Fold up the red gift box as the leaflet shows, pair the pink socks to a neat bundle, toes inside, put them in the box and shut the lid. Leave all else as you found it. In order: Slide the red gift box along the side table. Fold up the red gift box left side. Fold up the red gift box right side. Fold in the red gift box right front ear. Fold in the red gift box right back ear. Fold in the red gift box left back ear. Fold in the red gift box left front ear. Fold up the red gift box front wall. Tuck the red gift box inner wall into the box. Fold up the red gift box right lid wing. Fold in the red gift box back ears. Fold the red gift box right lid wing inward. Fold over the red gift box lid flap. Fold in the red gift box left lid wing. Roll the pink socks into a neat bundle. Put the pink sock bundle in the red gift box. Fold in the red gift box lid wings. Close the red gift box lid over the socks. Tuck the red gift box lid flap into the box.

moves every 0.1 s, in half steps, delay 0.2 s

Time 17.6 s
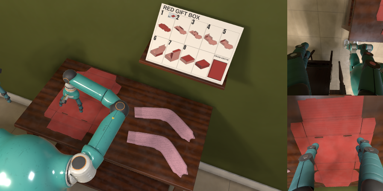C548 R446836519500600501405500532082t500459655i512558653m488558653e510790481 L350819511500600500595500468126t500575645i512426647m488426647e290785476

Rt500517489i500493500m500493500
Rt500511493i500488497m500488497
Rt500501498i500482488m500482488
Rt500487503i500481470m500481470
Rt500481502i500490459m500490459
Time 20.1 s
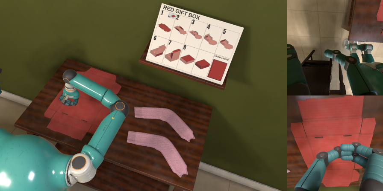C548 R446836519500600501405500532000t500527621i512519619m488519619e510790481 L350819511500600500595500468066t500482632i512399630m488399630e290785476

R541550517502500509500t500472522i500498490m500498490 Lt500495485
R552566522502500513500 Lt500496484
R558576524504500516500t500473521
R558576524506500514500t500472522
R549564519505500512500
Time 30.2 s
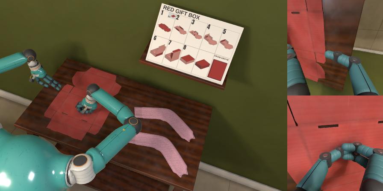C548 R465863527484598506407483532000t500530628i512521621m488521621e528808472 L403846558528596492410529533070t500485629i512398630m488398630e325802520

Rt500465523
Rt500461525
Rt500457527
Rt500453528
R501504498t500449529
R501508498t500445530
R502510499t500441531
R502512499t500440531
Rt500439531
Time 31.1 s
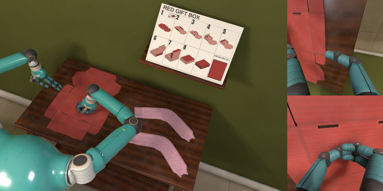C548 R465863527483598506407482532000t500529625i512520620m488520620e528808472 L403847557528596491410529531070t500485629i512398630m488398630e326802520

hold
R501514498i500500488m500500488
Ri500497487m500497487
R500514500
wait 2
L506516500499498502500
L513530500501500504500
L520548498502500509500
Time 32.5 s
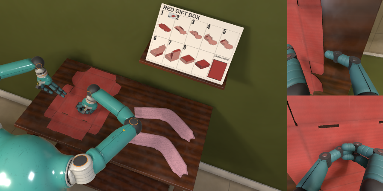C548 R465863527483598506407482531000t500530626i512521621m488521621e528808471 L409859556520598492408522531070t500485629i512398630m488398630e331807523

hold
Ri500496486m500496486
hold
Rt500440529
L501502502
Ri500499487m500499487
Ri500496486m500496486
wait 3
L502504501
Ri500499487m500499487 L502508501
Ri500496486m500496486 L502508501
L501508502e500496500
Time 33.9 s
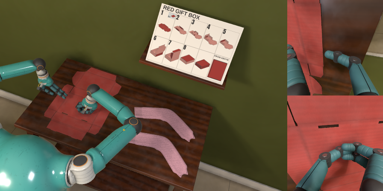C548 R465863527483598506407482532000t500530626i512521621m488521621e528808471 L409861556520598493407521531070t500485629i512398630m488398630e332808523

L501508502
L499506502
L502506501
R500512500i500499487m500499487 L502508501
Ri500496486m500496486 L502508501
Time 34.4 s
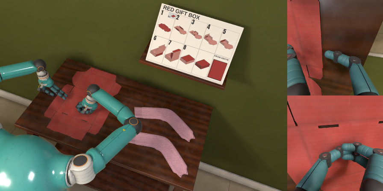C548 R465863527483598506407482531000t500530626i512521621m488521621e528808471 L409863556519598493407521531070t500485629i512398630m488398630e332808523

R500514500 L502508501
Rt500435529i500499487m500499487 L502506501t500500499
Rt500441528i500496486m500496486 L502508501t500501499
Rt500434529 L502510501t500501498
Rt500439529i500499487m500499487 L502510501t500502498
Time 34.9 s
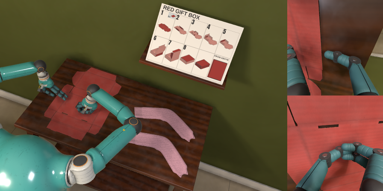C548 R465863527483598506407482532000t500530626i512521621m488521621e528808471 L410864556520598493407521531069t500485628i512398630m488398630e332809523

L502510501
Rt500436529i500496486m500496486 L499500502t500502502
Rt500438529i500496486m500496486 Lt500502505
Rt500434529i500499487m500499487 Lt500502507
Rt500435529 Lt500502507
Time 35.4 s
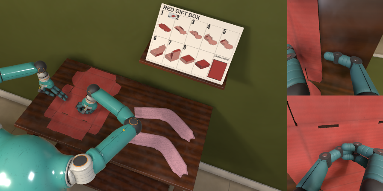C548 R465863527483598506407482532000t500530626i512521621m488521621e528808471 L410865555520598493407521531070t500485624i512398630m488398630e332809523

Rt500439529i500496486m500496486 Lt500502507
Rt500437529 Lt500502506
Rt500438529i500499487m500499487 L502506499t500503504
Rt500439529 L506508500t500504501
Ri500496486m500496486 L509508498t500504498
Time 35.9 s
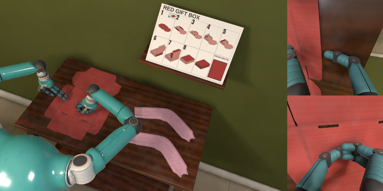C548 R465863527483598506407482532000t500530626i512521621m488521621e528808471 L410864556520598493407521531069t500484629i512398630m488398630e332809523

Rt500434530i500496486m500496486 L509508498t500506499
Rt500435530i500499487m500499487 L507506498t500505498
Rt500440529 L507504498t500502497
Rt500439529i500496486m500496486 L507504498t500498498
Rt500434529 L509502498t500494499
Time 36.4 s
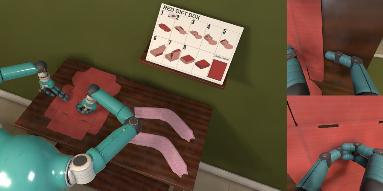C548 R465863527483598506407482532000t500530627i512521621m488521621e528808471 L411865555520598493407521531073t500488626i512398630m488398630e333809524

L508500500t500494503
Rt500439528i500499487m500499487 L506500500t500498504
Ri500496486m500496486 L506500500t500501504
Rt500435529 L509502497t500503505
Rt500438529 L511504497t500504504
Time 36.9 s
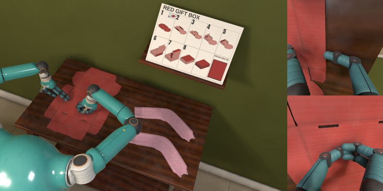C548 R465863527483598506407482531000t500530627i512521621m488521621e528808471 L413865555519598493407521531068t500484626i512398630m488398630e334809524

Rt500435529 L499504502
Rt500436529 Lt500502500
Rt500438528i500499487m500499487 Lt500500498
Rt500435529i500496486m500496486 Lt500499496
Rt500436529 Lt500498495
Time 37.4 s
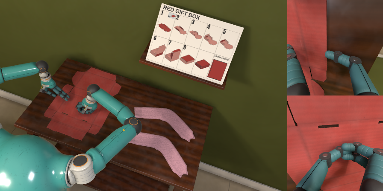C548 R465863527483598506407482532000t500530627i512521621m488521621e528808471 L413864555520598493407521531071t500486628i512398630m488398630e334809524

Rt500438528 Lt500498497
Rt500435529 L502502501t500500503
Rt500436529i500499487m500499487 L504504499t500501505
Rt500438528m500496486 L507504498
Rt500435529 L509504498t500504507
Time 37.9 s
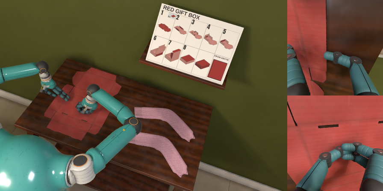C548 R465863527483598506407482532000t500530627i512521621m488521621e528808471 L413864555520598493407521531068t500484625i512398630m488398630e334809524

Ri500496486 L507506498t500506508
Rt500437529m500499487 Lt500506508
Rt500434529i500499487 Lt500506507
Rt500435529i500496486 L502508499t500506505
Rt500437528m500496486 L502508499t500505503
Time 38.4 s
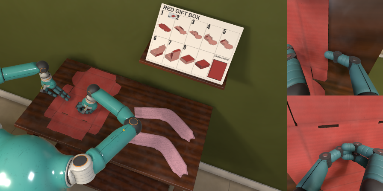C548 R465863527483598506407482532000t500530627i512521621m488521621e528808471 L414864554520598493407521531070t500485628i512398630m488398630e335809524

Rt500435529 L502506499t500504501
Rm500499487 L502504499t500502498
Rt500437528i500499487m500496486 L502502499t500499496
Rt500435529i500496486 L504500501t500496495
Rm500499487 L504496501t500496499
Rt500437528i500499487m500496486 L504496499t500499503
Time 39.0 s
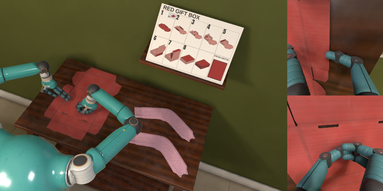C548 R465863527483598506407482532000t500530627i512521621m488521621e528808471 L414864554520598493407521531072t500487626i512398630m488398630e335809525

Rt500435529i500496486 L506496500
Rm500499487 L506496500t500501503
Rt500437528i500499487m500496486 L506496500
Rt500435529i500496486 L507496498
Rm500499487 L506498500
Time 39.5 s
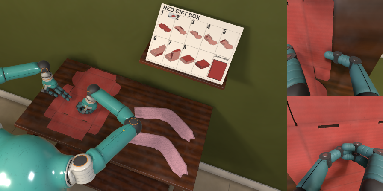C548 R465863527483598506407482532000t500530627i512521621m488521621e528808471 L415862554519598493407521531070t500485628i512398630m488398630e336809525

Rt500438528i500499487m500496486 L506498500
Rt500435528i500496486 L506496500
Rt500436528 L506496500
Rt500438528i500499487
Rt500435529i500496486
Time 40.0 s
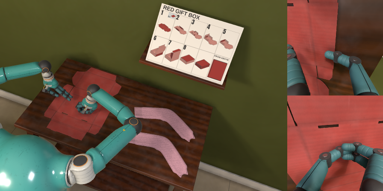C548 R465863527483598506407482531000t500530627i512521621m488521621e528808471 L417861553519598493407521531070t500485628i512398630m488398630e337809525

hold
Rt500437529
Rt500435529i500499487 L502496501501500502500
Ri500496486m500499487 L502482499502500507500
Rt500437528m500496486 L504472499503502511500
Rt500435529m500499487 L506468500505502512500
Rt500435528i500499487m500496486 L504472499505500510500
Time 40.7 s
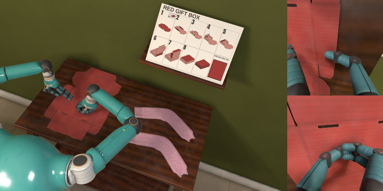C548 R465863527483598506407482531000t500530627i512521621m488521621e528808471 L418858553516598494407517532070t500485628i512398630m488398630e340807526

Rt500438528 L502484501
Rt500435528i500496486m500499487 L499496502499500502500
Rm500496486 L501502502
Rt500438528i500499487
Rt500435529m500499487 Lt500502502i500499499m500499499
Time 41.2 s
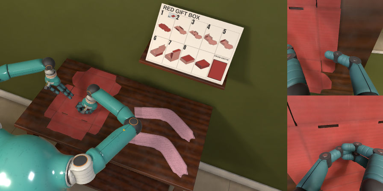C548 R465863527483598506407482531000t500530627i512521621m488521621e528808471 L418853553510599497406511533070t500485628i512398630m488398630e342804527

Rt500436529i500496486m500496486 Lt500517514i500505504m500505504
Rt500437528i500499487 Lt500545523i500511508m500511508
Rt500435529i500496486m500499487 Lt500569519i500519512m500519512
Rm500496486 Lt500572505i500521511m500521511
Rt500437528i500499487 Lt500548496
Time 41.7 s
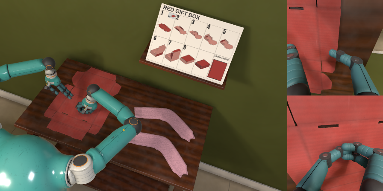C548 R465863527483598506407482531000t500530627i512521621m488521621e528808471 L418854553510599497406511533087t500511647i512408638m488408638e343804527

Rt500435529i500496486m500499487 Lt500526493i500508502m500508502
Rm500496486 Lt500511496
Rt500437528i500499487
Rt500435528i500496486m500499487 Lt500493499i500507500m500507500
Rm500496486 Lt500488500i500512500m500512500
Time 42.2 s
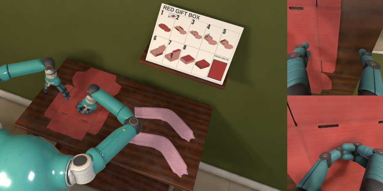C548 R465863527483598506407482531000t500530627i512521621m488521621e528808471 L418854553510599497406511533126t500574646i512426647m488426647e343804527

Rt500438528i500499487 Lt500488500i500512500m500512500
Rt500435529i500496486m500499487 Lt500491500i500511500m500511500
Rt500436529m500496486 Lt500493500i500511500m500511500
Rt500438528i500499487 Lt500494500i500511500m500511500
Rt500435528i500496486m500499487 Lt500495500i500511500m500511500
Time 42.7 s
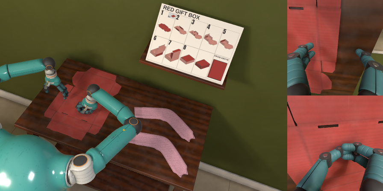C548 R465863527483598506407482531000t500530627i512521621m488521621e528808471 L418854553510599497406511533105t500561646i512440647m488440647e343804527

Rt500436528m500496486 Lt500494499i500511497m500511497
Rt500438528i500499487 Lt500493500i500512493m500512493
Rt500435529i500496486m500499487 Lt500492500i500513488m500513488
Rt500436529m500496486 Lt500491498i500512487m500512487
Rt500438528 Lt500491494i500510490m500510490
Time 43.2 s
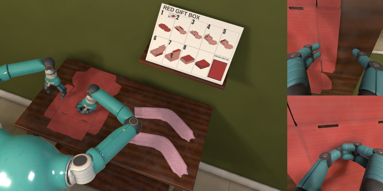C548 R465863527483598506407482531000t500530627i512521621m488521621e528808471 L418854553510599497406511533077t500552645i512457644m488457644e343804527

Rt500435528i500499487m500499487 Lt500491491i500503495m500503495
Rt500436528m500496486 Lt500490488i500502498m500502498
Rt500438528i500496486 Lt500488492i500502499m500502499
Rt500435529i500499487 Lt500502501i500501500m500501500
Ri500496486m500499487 Lt500501499
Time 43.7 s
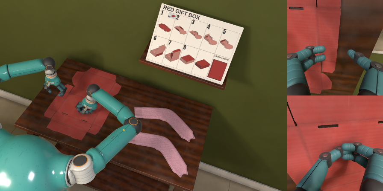C548 R465863527483598506407482531000t500530627i512521621m488521621e528808471 L418854553510599497406511533050t500537637i512470631m488470631e343804527

Rt500437528 Lt500500496
Rt500435529i500499487m500496486 Lt500495494
Ri500496486
Rt500437528m500499487 Lt500496499i500504499m500504499
Rt500435529i500499487m500496486 Lt500490497i500510497m500510497
Rt500435528i500496486 L500502500t500499500i500499500m500499500
